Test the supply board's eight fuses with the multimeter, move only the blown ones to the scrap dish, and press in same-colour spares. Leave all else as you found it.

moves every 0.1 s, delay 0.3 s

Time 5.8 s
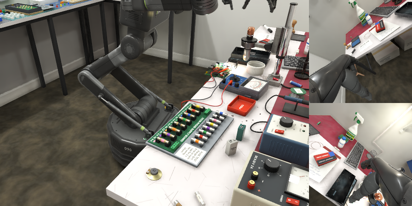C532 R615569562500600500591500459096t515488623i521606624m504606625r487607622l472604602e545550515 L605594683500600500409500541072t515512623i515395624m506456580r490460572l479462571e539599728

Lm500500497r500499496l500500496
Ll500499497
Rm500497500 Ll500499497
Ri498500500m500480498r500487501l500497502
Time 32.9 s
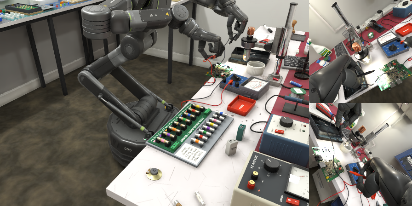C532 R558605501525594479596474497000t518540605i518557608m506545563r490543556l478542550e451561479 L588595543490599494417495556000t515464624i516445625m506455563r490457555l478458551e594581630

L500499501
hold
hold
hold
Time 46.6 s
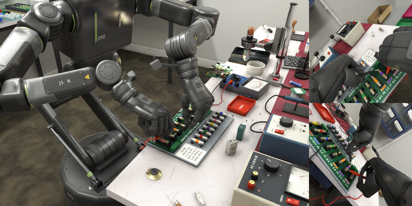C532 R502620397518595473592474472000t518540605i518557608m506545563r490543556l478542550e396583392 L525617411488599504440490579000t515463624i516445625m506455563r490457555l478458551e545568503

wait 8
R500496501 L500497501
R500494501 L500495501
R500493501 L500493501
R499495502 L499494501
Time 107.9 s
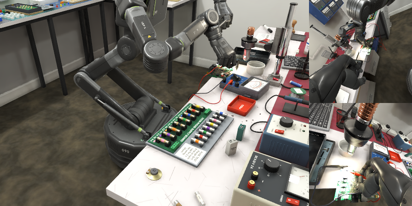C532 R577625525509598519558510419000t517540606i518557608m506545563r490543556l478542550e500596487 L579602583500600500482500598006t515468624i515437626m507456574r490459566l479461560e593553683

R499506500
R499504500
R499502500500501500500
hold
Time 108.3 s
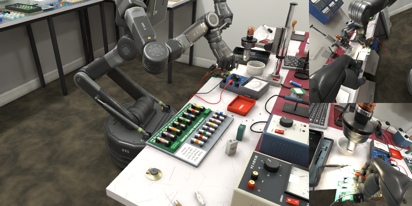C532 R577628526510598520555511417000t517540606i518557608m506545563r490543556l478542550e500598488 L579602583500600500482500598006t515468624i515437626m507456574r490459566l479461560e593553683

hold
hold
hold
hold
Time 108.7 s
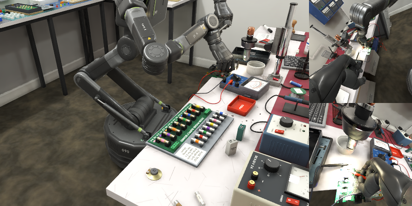C532 R577629526510598519554511416000t517540606i518557608m506545563r490543556l478542550e499599489 L579602583500600500482500598006t515468624i515437626m507456574r490459566l479461560e593553683

Rt500504498
Rt500502500i500498499
Rt500499500i500501500
hold
Rt500498500i500502500
Rt500497500i500502500
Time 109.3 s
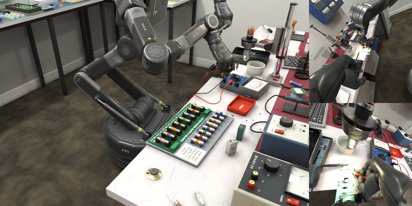C532 R577629526510598519554511416000t517540606i518557608m506545563r490543556l478542550e499599489 L579602583500600500482500598006t515468624i515437626m507456574r490459566l479461560e593553683

Rt500495500i499504500
Rt500495501m500499503r500499502l500499501
Rt500496500m500499506r500496503l501497503
Rr500497503
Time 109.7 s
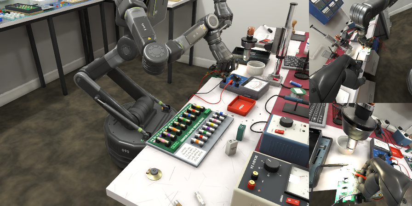C532 R577629526510598519554511416000t517538606i518560608m506545563r490543556l478542550e499599489 L579602583500600500482500598006t515468624i515437626m507456574r490459566l479461560e593553683

Rr500499502l501499502
R499497500l500500501
R499494500r500500501
R499488500m500499502r500500503l500500501
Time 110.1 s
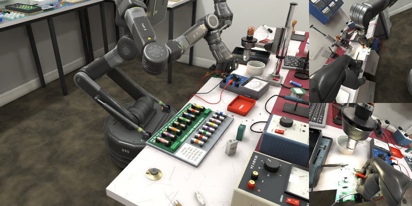C532 R577629526510598519554511416006t517533606i518563608m506544568r490540558l479539553e499599489 L579602583500600500482500598006t515468624i515437626m507456574r490459566l479461560e593553683

R500484501m500499503r500500504l501500502
R500483501t500499501m500500504r500500504l500501504
R499485501m500500502l500500504
R499490501m500500502r500500502l500500503
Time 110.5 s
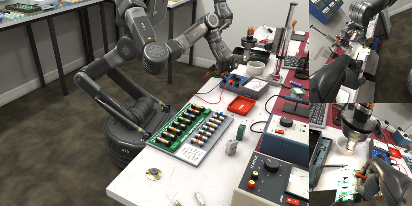C532 R577627525510598519554511416006t517532606i518563608m506544569r490540560l478539554e500598488 L579602583500600500482500598006t515468624i515437626m507456574r490459566l479461560e593553683

Rm500500502r500500502
hold
R499499500l500500501
hold
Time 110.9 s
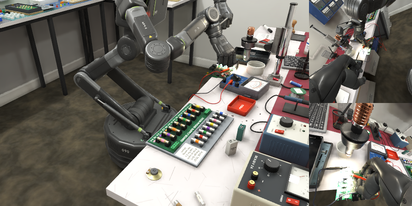C532 R577622526510598519554511416006t517531607i518563608m507543573r490540564l478539558e502596488 L579602583500600500482500598006t515468624i515437626m507456574r490459566l479461560e593553683

R498495500
R496487501e502493497
R495478498500502499500e503486494
R495471489499506498500e502475488
R497472475498511498500e498468484
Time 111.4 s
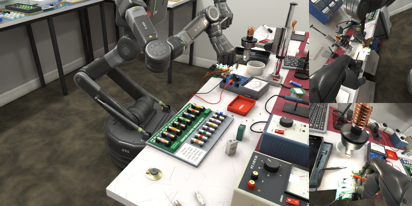C532 R577621526510598519554511416007t517531607i518563608m507543574r490540566l478539560e502596488 L579602583500600500482500598006t515468624i515437626m507456574r490459566l479461560e593553683

R501477461497516497500e493471485
R505484451496519497500e490482489 L499499500
R507488447496520496500e491489493
R507490450496518496500
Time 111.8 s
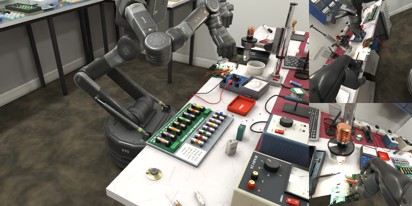C532 R576611519514598516545508411007t517531607i518563608m507543574r490540566l478539560e502587484 L579602583500600500482500598006t515468624i515437626m507456574r490459566l479461560e593553683

R506491459497515497500
R504493472497510498500
R501495487498505499500
hold
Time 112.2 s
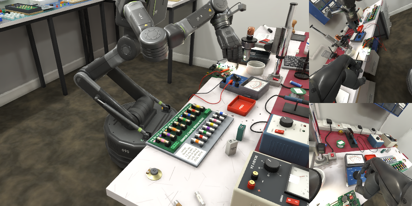C532 R579606498522597507521502402007t517531607i518563608m507543574r490540566l478539560e499582481 L579602582500600500482500598006t515468624i515437626m507456574r490459566l479461560e593553683

R499499501
hold
hold
hold
Ri500500501
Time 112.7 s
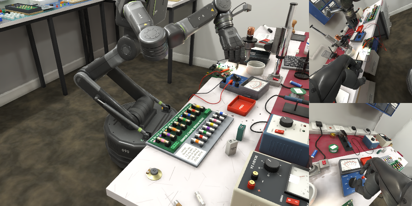C532 R580605493523597503514500401007t517531607i518563608m507543574r490540566l478539560e498581480 L579602583500600500482500598006t515468624i515437626m507456574r490459566l479461560e593553683

Rt501495507i499507509
Rt500481516i497522517
Rt500467516i497535514
Rt499467510i499530506
Rt499476501i501517499
Rt498488498i501508498
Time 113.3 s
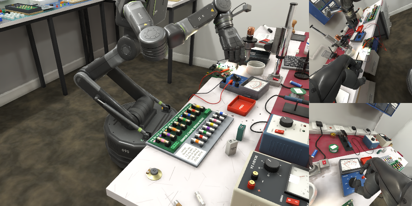C532 R580605493523597503514500401018t518525615i516572619m507543574r490540566l478539560e498581480 L579602583500600500482500598006t515468624i515437626m507456574r490459566l479461560e593553683

Rt498494499
hold
hold
hold
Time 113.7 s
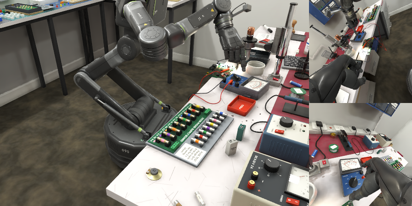C532 R580605493523597503514500401067t516490624i515601625m507543574r490540566l478539560e498581480 L579602583500600500482500598006t515468624i515437626m507456574r490459566l479461560e593553683

R500502500t500504501i500495501
R500505500t500510501i500490501
R499510501t500514501i500488501
R499512501t500513500i500492499
R499511501t500512500i500491499
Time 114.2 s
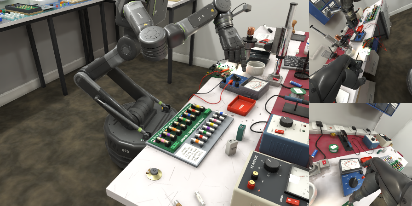C532 R580606493523597503514500401066t515490624i515600626m507543574r490540566l478539560e498581480 L579602583500600500482500598006t515468624i515437626m507456574r490459566l479461560e593553683

R499508501t500512500i500489500
Rt500505500i500497500
Rt500509500i500493500m500500498r500500498l501500498
Rt500503500i500497500m499500500r499500500l501500500
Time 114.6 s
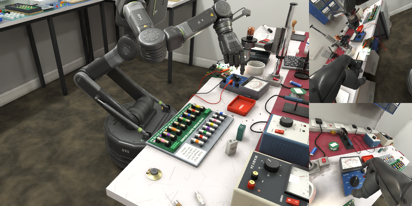C532 R580610493523597503514500401046t515505624i515589625m507543574r490540566l478539560e497583480 L579602583500600500482500598006t515468624i515437626m507456574r490459566l479461560e593553683

Rt500502500i500496500
Rt500506499i500492499m500500499r500500499l500500499
Rt500499500i499500500m500500501r500500501l500500501
Rt500499500i500502500
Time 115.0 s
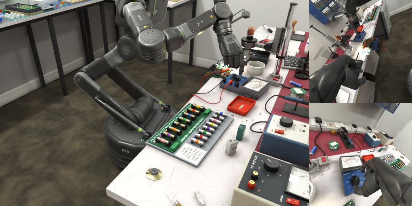C532 R580611493523597503514500401032t515515624i515580625m506543573r490540565l479539559e497583481 L579602583500600500482500598006t515468624i515437626m507456574r490459566l479461560e593553683

R500501500m500500501r500500501l500500501
R500505500
R499511501500501499500
R499516501
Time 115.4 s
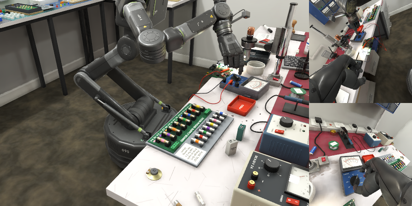C532 R580611493523597503514500401030t515515624i515578625m506543574r490540566l479539560e497583481 L579602583500600500482500598006t515468624i515437626m507456574r490459566l479461560e593553683

R499516501
R500513501
R500508501
hold
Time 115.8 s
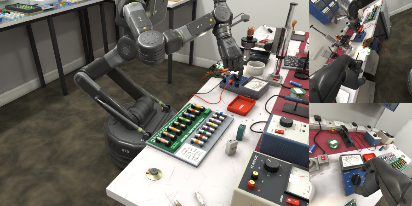C532 R580616493524597503513500401032t515515624i515579625m506543574r490540566l478539560e496586481 L579602583500600500482500598006t515468624i515437626m507456574r490459566l479461560e593553683

hold
hold
Rt500506500i500495500
hold
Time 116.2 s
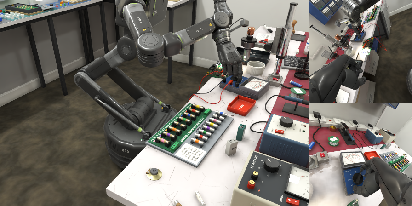C532 R580620493524597503513500401032t515515624i515579625m506543574r490540566l478539560e495587481 L579602583500600500482500598006t515468624i515437626m507456574r490459566l479461560e593553683

Ri500495500
Rt500504500i500495500
hold
Rt500499500i500496500
Ri500495500
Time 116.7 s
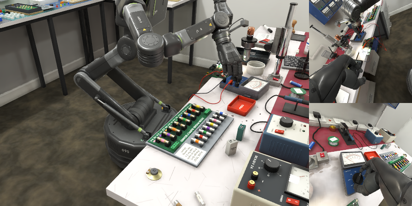C532 R580620493524597503513500401024t515520624i515574625m506543574r490540566l478539560e495587481 L579602583500600500482500598006t515468624i515437626m507456574r490459566l479461560e593553683

Rt500501500i500499500
R499499501t500507499i500495499m500500499r500500499l500500499
Rt501512498i501490497m500500497r500500497l501500497
Rt501515497i501486496
Rm500500497r500500497l501501497
Rt501514497i502486497m500500497r500500497l501501497
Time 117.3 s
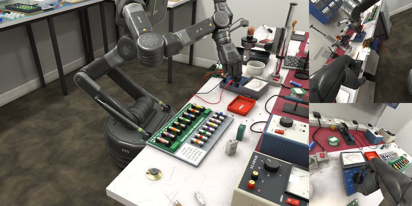C532 R580620493524597503513500401021t515521624i515571625m506543574r490540566l478539559e495587481 L579602583500600500482500598006t515468624i515437626m507456574r490459566l479461560e593553683

Rm500500497
Rm500500497r500500497l500500498
Rm500500497l500500498
Rm500500497r500501497l500500498
R499499500500499500500
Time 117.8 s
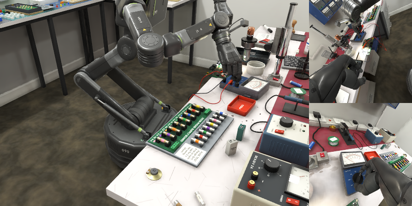C532 R580620493524597503513500401019t515522624i516570625m506543569r490540561l479540555e495587481 L579602583500600500482500598006t515468624i515437626m507456574r490459566l479461560e593553683

R500499500500492500500m500500497r500501498l500501498e494494495
R500499500499484501500
R500499500499473501500
R501499500498465501500t499514497m500502499r499501499l500501499
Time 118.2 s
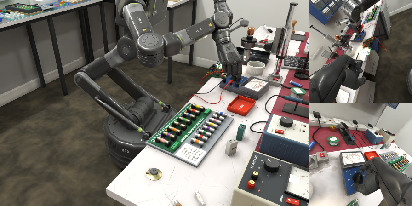C532 R580620493524597503514500401019t515522624i516570625m506543565r490541558l479540553e495587481 L579602583500600500482500598006t515468624i515437626m507456574r490459566l479461560e593553683

R501499500498460501500
R500499500498459501500
R500499500498459501500
R500499501498459501500e483486495
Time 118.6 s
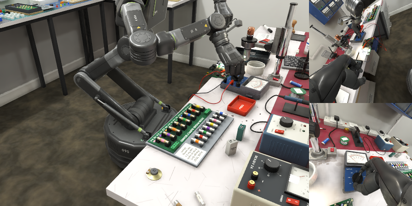C532 R580620493521597509545499411020t518522624i515570625m506544563r490541557l478541551e487583478 L579602583500600500482500598006t515468624i515437626m507456574r490459566l479461560e593553683

R500499501498460501500
R501499501497460501500t498513497r500501499
R501499500497460500500
R501499501497459499500
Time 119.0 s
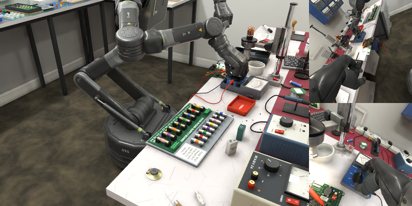C532 R580620493511598515586498448020t517522624i515570625m506545563r490542556l478542551e478578475 L579602582500600500482500598006t515468624i515437626m507456574r490459566l479461560e593553683

R501499500497459499500
R500499501497459499500
R500499501498459499500
R500499503498459499500
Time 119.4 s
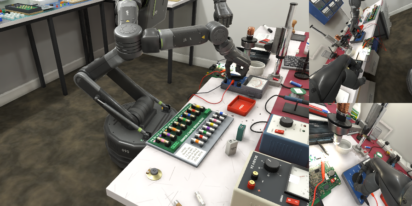C532 R580620493501599515600498508020t515522624i516570625m506545563r490543556l478542551e479577475 L579602583500600500482500598006t515468624i515437626m507456574r490459566l479461560e593553683

R500499503497459498500
R500499503497459498500t496514497
R499499502497459498500e538497511
R499499502497460498500
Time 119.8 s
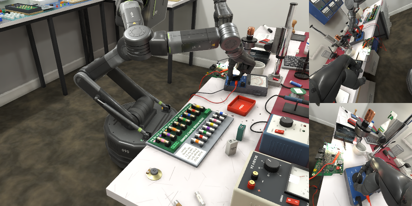C532 R580620493495599511580498559020t517522624i515570625m506545563r490543556l478542551e490579477 L579602582500600500482500598006t515468624i515437626m507456574r490459566l479461560e593553683

R499498502498466499500
R500499502498476499500t498510498i502489498
R500499501499487499500t499503499i500496499
Rt500499500i500501500
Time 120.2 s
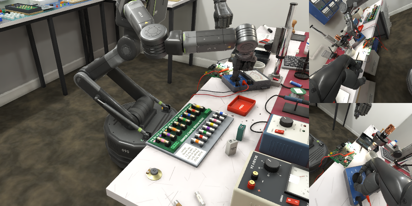C532 R580620493493600505543499590020t516522624i515570625m506545563r490543556l478542551e501578480 L579602582501600500482500598006t515468624i515437626m507456574r490459566l479461560e593553683

Rt500499500i500502500
Rt500499500i500502500
Rt499498500i500502500
Rt499496500i500504500
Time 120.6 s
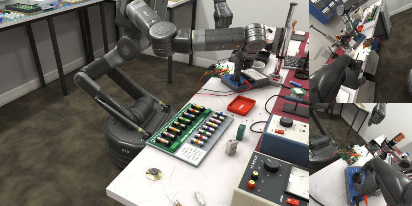C532 R580620494494600502522499598023t516520624i515571625m506545563r490543556l478542551e507578483 L579602583500600500482500598006t515468624i515437626m507456574r490459566l479461560e593553683

Rm500500501r500500501
Ri500503500m500499505r500499502l500499501
R499498501500499500500m500499506r500498506l501498505
R499497501m500500506r500499504l500499504
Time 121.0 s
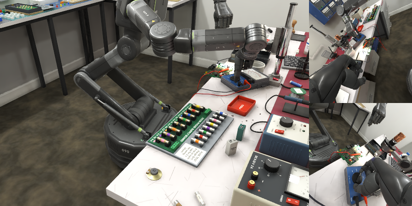C532 R581620494494600502522499598027t516518624i515575625m506545563r490543556l478542551e507578483 L579602582500600500482500598006t515468624i515437626m507456574r490459566l479461560e593553683

R499491501m500500506r500499506l501499506
R499483500m500499505r500499505
R499471500l501499504
R499464501r500500502l500500502
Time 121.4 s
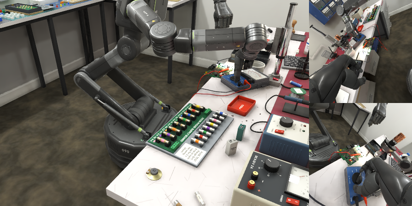C532 R581619494494600502521499598029t516516624i515577625m506544569r490541560l478540554e508578483 L579602583500600500482500598006t515468624i515437626m507456574r490459566l479461560e593553683

R499466501m500500501r500500501l500500501
R499475501e503487499
R499486501
hold
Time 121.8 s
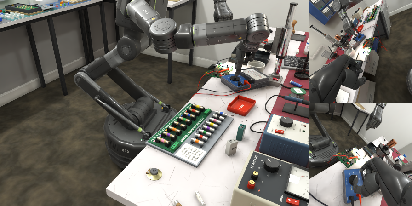C532 R580610493494600502521499598029t515516624i515577625m506543573r490540565l479539559e508574482 L579602582500600500482500598006t515468624i515437626m507456574r490459566l479461560e593553683

hold
hold
hold
hold
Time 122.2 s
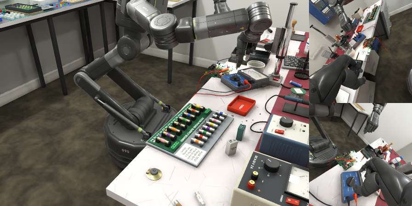C532 R580603493494600502521499598029t515516624i515577625m506544574r490540566l479539559e509570482 L579602582500600500482500598006t515468624i515437626m507456574r490459566l479461560e593553683

hold
R500506501499503501500
R500515501499505501500
R500524501500507501500
R500527501500507501500
R500525501500506501500
R499521500
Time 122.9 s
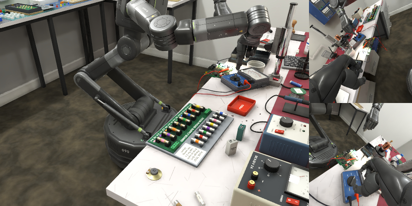C532 R581609494492600502527500596029t515516624i515577625m506544574r490540566l479539559e507573482 L579602583500600500482500598006t515468624i515437626m507456574r490459566l479461560e593553683

R499515500500502500500
R499509501
R499503501
R499500501
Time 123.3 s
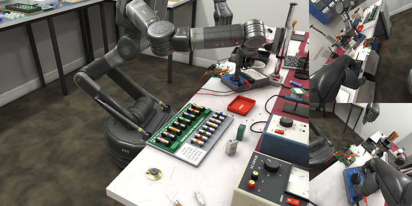C532 R581618493491600503532500595029t515516624i515577625m506544574r490540566l479539559e506577482 L579602582500600500482500598006t515468624i515437626m507456574r490459566l479461560e593553683

hold
Rt500505500i500495500
hold
Ri500495500
Rt500504500i500495500
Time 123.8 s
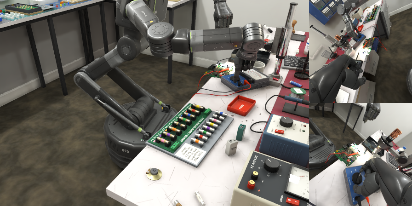C532 R581619494492600503533500594029t515516624i515577625m506544574r490540566l479539559e505578482 L579602582500600500482500598006t515468624i515437626m507456574r490459566l479461560e593553683

Rt500499500i500495500
Rt499500500i500499500
Rt500508498i501492498m500500499r500500499l500500499
Rt501516497i502485496m500500497r500500497l501500497
Rt501520495i502481494
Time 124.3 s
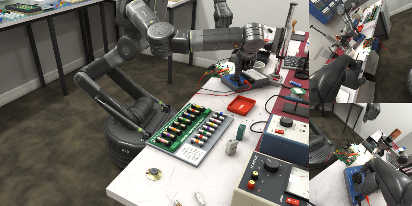C532 R581619494492600503533500594022t515520624i515571626m506544574r490540566l479539559e505578482 L579602583500600500482500598006t515468624i515437626m507456574r490459566l479461560e593553683

Rm500500497r500500497l501501497
Rt501520496i502481495m500500497r500500497l501500498
Rm500500497l500500498
Rm500500497r500500497l500500498
Rm500500497l500500498
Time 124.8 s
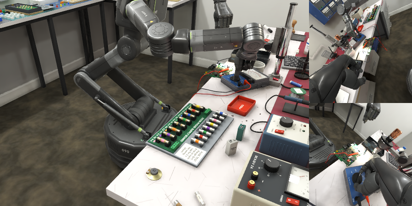C532 R581619494492600503533500594019t515522624i515569625m506544571r490540563l479539556e505578482 L579602582500600500482500598006t515468624i515437626m507456574r490459566l479461560e593553683

Rm500500497r500501497l500501498
hold
Ri503480494m500500497r500501498l500501498
R500498501
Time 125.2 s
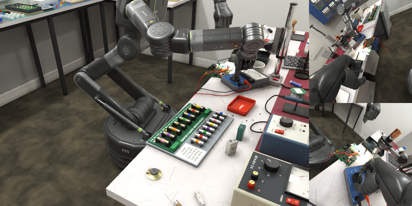C532 R580619493492600503533500594019t515522624i515570625m506544567r490540559l479540553e505578482 L579602582500600500482500598006t515468624i515437626m507456574r490459566l479461560e593553683

R500497501
Rt501519495m500501499r500501499l500501499
R499497500500504500500
R499497500500508500500
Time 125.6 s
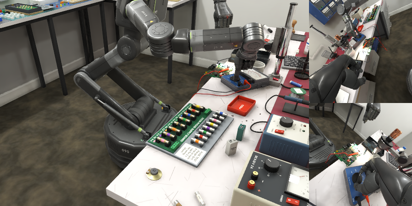C532 R581619494491600503533500594019t515522624i515569625m506544563r490541557l478541551e505578482 L579602582500600500482500598006t515468624i515437626m507456574r490459566l479461560e593553683

R499497499500513500500r499502499
R499497500500516499500
R499498500500519499500e480499492
R499498500500520500500
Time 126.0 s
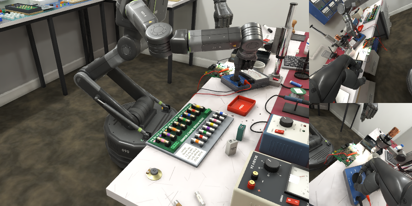C532 R581619493491600503539500592020t515522624i515569625m506545563r490542556l478542551e504578482 L579602582500600500482500598006t515468624i515437626m507456574r490459566l479461560e593553683

R499498499500520500500
R499497500500520500500
R499498500500520499500
R499497501500520499500
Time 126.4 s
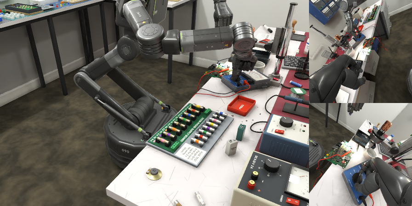C532 R580619493493600505564500576019t514522624i515570625m506545563r490543555l478542550e495578478 L579602582500600500482500598006t515468624i515437626m507456574r490459566l479461560e593553683

R499498501500520500500
R499497501500520500500t504519495
R499498500500520500500
R499498500499520499500
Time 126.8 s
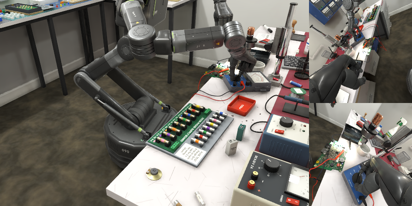C532 R580619493495600507581500559019t513522624i515570625m506545563r490543555l478542550e489578477 L579602582500600500482500598006t515468624i515437626m507456574r490459566l479461560e593553683

R499498501499520500500
R499497501500519500500
R499497501500516500500e493494498
R500498501500512499500
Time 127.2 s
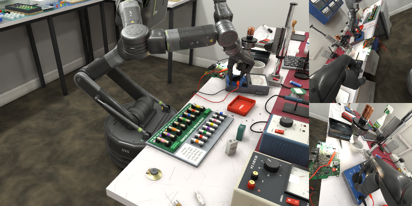C532 R580619493497600507594500534020t514522624i515570625m506545563r490543555l478542550e483577475 L579602582500600500482500598006t515468624i515437626m507456574r490459566l479461560e593553683

R500497501500507499500
hold
hold
hold
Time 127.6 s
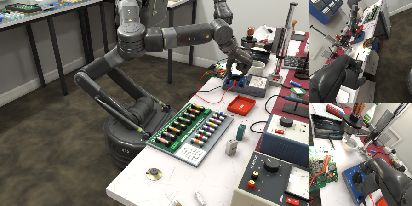C532 R580619493499600508599500515019t514522624i515570625m506545563r490543555l478542550e480575475 L579602582500600500482500598006t515468624i515437626m507456574r490459566l479461560e593553683

hold
hold
Rt504519495i502481495
hold
